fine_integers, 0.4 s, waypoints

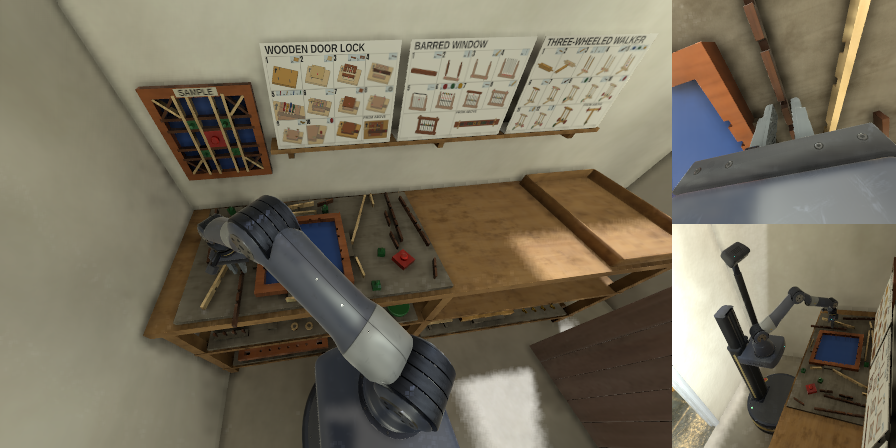R 484 424 58, -1 -1 -100, 1 100 -1, 22. Base. Head -8 48. Camera 19 144 769, 66 -10 -74, -15 -99 0
48411,42391,5828,-202,-31311,89,2180,0,0,0,-1476,8365

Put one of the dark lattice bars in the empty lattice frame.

48365,42431,4024,-195,-31326,57,2180,2,4,-2,-1478,8365
